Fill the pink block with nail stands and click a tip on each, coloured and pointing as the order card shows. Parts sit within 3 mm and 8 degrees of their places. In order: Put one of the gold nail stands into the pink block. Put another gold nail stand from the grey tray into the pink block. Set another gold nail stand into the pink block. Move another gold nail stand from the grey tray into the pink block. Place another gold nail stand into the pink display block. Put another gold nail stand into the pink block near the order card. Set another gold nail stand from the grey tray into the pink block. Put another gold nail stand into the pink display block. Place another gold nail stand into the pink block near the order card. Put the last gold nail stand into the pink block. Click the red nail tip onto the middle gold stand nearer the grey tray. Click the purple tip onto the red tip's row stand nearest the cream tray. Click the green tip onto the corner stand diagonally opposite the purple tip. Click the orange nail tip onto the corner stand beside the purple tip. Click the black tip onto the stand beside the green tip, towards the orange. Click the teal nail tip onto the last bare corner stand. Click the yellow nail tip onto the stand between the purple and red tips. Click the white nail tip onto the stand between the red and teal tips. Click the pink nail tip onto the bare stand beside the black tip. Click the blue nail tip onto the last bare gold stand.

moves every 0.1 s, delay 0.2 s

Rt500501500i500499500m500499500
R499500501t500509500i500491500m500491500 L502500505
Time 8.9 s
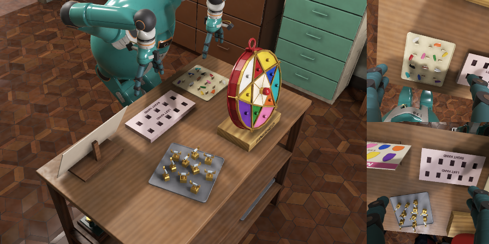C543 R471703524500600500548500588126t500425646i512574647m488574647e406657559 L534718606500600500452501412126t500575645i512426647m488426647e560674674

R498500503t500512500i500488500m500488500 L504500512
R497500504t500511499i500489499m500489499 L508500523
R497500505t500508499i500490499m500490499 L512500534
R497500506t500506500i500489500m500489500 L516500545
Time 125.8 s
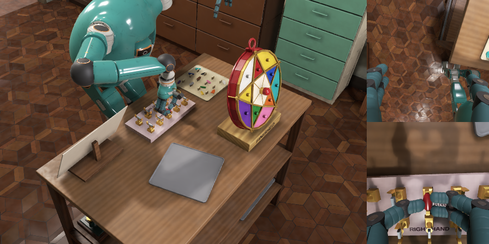C543 R488757545502600500439501421007t500487629i512511630m488511630e418689516 L551718695501600500450500413126t500575645i512426647m488426647e520679759

R499501500t500500501i500499500m500499500
R500499500t500498500i500501500m500501500
R500499500t500497500i500503500m500503500
R500498500t500496500i500505500m500505500
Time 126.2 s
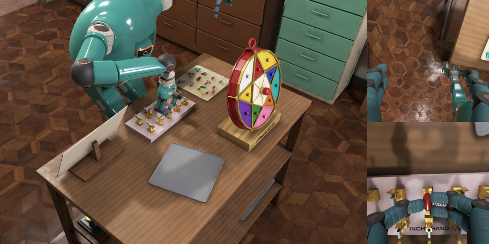C543 R488757545501600500439501421008t500486630i512511630m488511630e418689516 L552718694501600500450501413126t500575645i512426647m488426647e520680759

R500497500t500495500i500506500m500506500
R500494500i500505501
R500493500t500498500e499495501
R500495500e500496501
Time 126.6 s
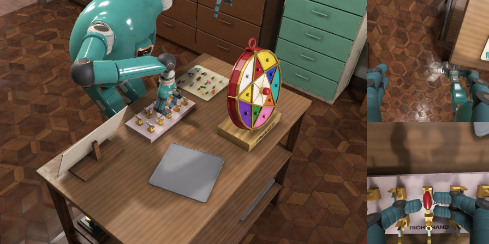C543 R488755545502600500439501421019t500481629i512517630m488517630e418688516 L552718694501600500450501413126t500575645i512426647m488426647e520680759

Re501497501
R500500500
hold
R500500500t500497500i500504500m500504500
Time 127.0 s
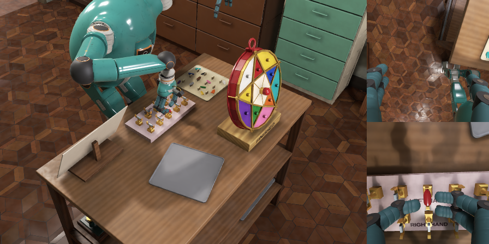C543 R488754545502600500439501421020t500480630i512518631m488518630e418687516 L552718694501600500450501413126t500575645i512426647m488426647e520679759

R500498500t500488501i500512500m500512500
R500494501500499500500t500484505i500519508m500519509
R501485505499496501500t500485507m500516508
R502478512498492501500
R505479527497488502500
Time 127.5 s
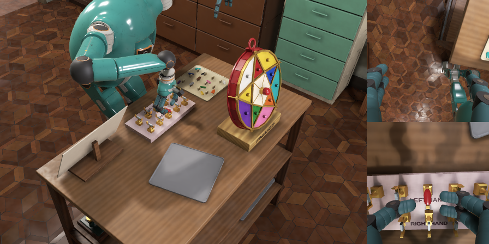C543 R488752545501600500440501420047t500468633i512532635m488532636e419686517 L552718694501600500450501413126t500575645i512426647m488426647e520679759

R508485541497484502500
R510494551496481502500
R511502556496480502500e555496515
R511508558496480502500t500499500
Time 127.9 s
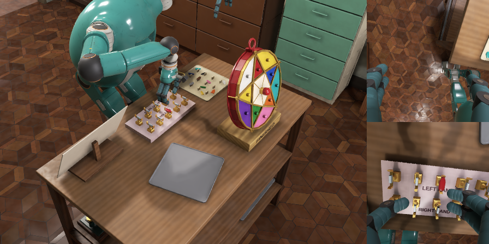C543 R490744559499600495458496409059t500462637i512537639m488538638e433684519 L552718694501600500450501413126t500575645i512426647m488426647e520679759

R510512557496481501500
R510517556496481501500
R510520553496481501500
R509522545496483500500e546508535
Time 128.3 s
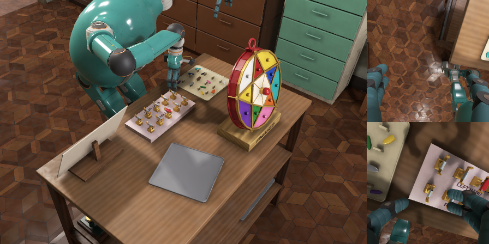C543 R496750587499599487491487401060t500461637i512538639m488538638e460685530 L552718694501600500450501413126t500575645i512426647m488426647e521680759

R506522536497485499500e535507531
R504519524498489499500
R502515512499493500500
R501508504500496500500
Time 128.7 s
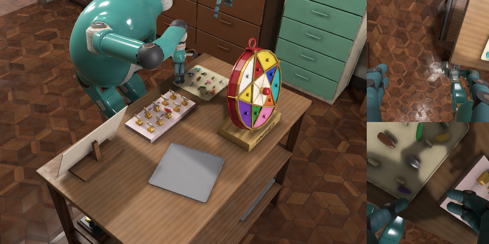C543 R499758602502598482512482402060t500461637i512537639m488538638e476688543 L552718695501600500450501413126t500575645i512426647m488426647e521680759

R500503501
hold
hold
R499500500500503500500
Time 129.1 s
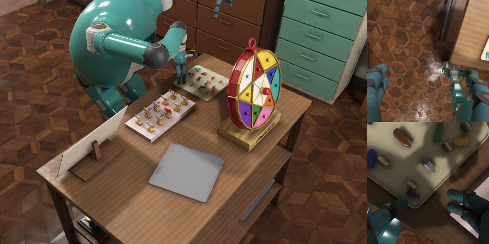C543 R499761604504598482517481403060t500461637i512538639m488538638e478690544 L552718694501600500450501413126t500575645i512426647m488426647e521680759

R498501501500505500500
R498506501500504500500
R499511501
R500510500
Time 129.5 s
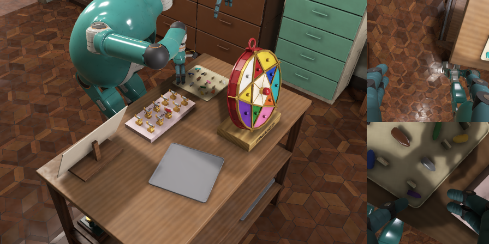C543 R499763604502598481512481402060t500461637i512538639m488538638e478691544 L552718695501600500450501413126t500575645i512426647m488426647e521680759

R501506499
R502503497
R503501494
R504501492500499500500
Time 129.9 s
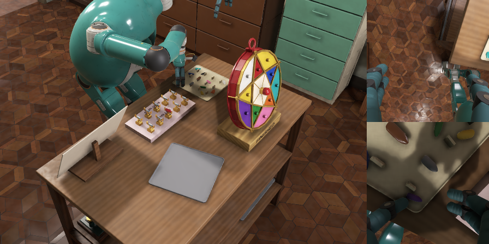C543 R499765604503598481511481402060t500461637i512538639m488538638e478693544 L552718695501600500450501413126t500575645i512426647m488426647e521680759

R504500492
R502500495
hold
R500498501
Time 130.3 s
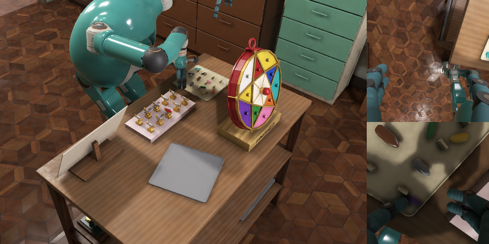C543 R500765601503598481512481403060t500461637i512538639m488538638e476693542 L552718694501600500450501413126t500575645i512426647m488426647e521680759

R499496502
R499491502
R500488501
R500491500
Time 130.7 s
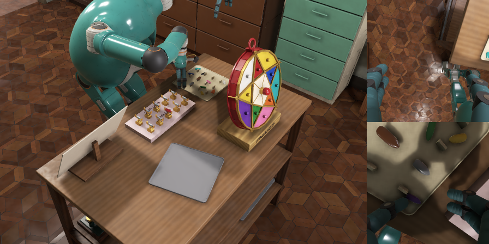C543 R500763601503598481512481403060t500461637i512538639m488538638e476692542 L552718695501600500450501413126t500575645i512426647m488426647e521680759

hold
hold
hold
R500500502501508500500t500506495i500492492m500492492
R499500503501517500500t500513492i500489492m500488492
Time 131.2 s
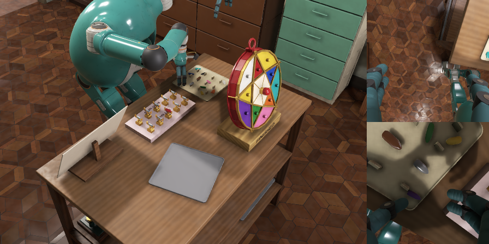C543 R500761601503598481512481403060t500461637i512538639m488538638e476690542 L552718694501600500450501413126t500575645i512426647m488426647e521680759

R499500503502526500500i500489494m500489494
R500500503503533500500i500491498m500491498e500498501
R500500502503537499500
R501500502503539499500t500502500i500494499m500495500
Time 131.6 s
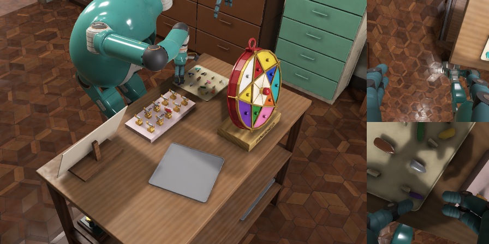C543 R500761603496599484476484404035t500473629i512525631m488525631e477691543 L552718694501600500450500413126t500575645i512426647m488426647e520680759

R500501502503540499500t500503501i500495500m500495500
R500501501502540498500t500504501i500500499m500501500
R499501502502540497500t500508497i500497498m500497498
R499500502502540497500t500502500i500498500m500498500e494498494
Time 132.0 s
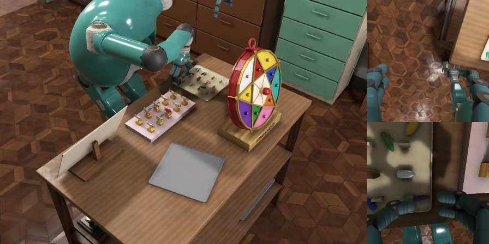C543 R500761604492599492425488435026t500476630i512520631m488520631e475691541 L552718694501600500450501413126t500575645i512426647m488426647e520679759

R499500502502540497500t500501500i500499500m500498500
R500501502501540497500t500509496i500492497m500491497
R499502502500539498500t500502501i500499501m500499501
R499501502500540497500t500505498i500495499m500496499e497496498
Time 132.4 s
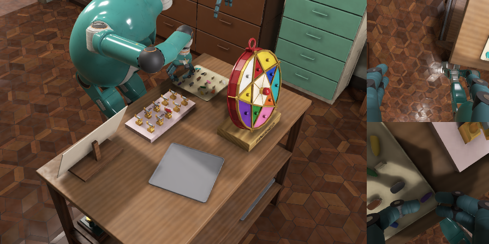C543 R500761605493600498402493481021t500480629i512518630m488518630e473691538 L552718694501600500450500413126t500575645i512426647m488426647e520679759

R499501502500540497500t500497503i500503502m500503502
R499501502499539497500
R499502503499537498500t500497502m500503501e501495502
R499503503499533498500
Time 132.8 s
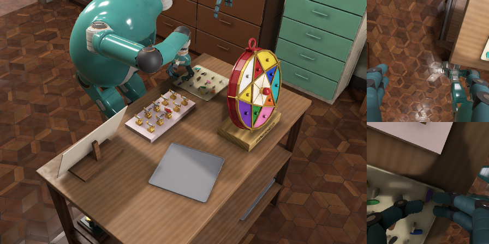C543 R499762606497600501408497540015t500484629i512515630m488515630e472690538 L552718695501600500450501413126t500575645i512426647m488426647e520679759

R499506503499523499500
R499509504500512499500
R500507502
R500503500500501500500
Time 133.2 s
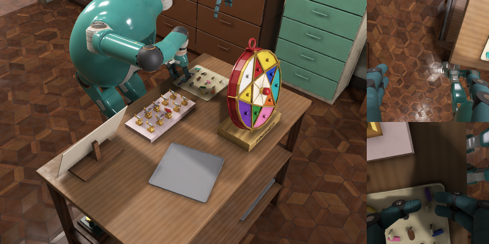C543 R499765607500600500434500575019t500482630i512517630m488518631e473690539 L552718695501600500450501413126t500575645i512426647m488426647e520679759

hold
R500500500
R500500500500499500500
R500501499500493500500
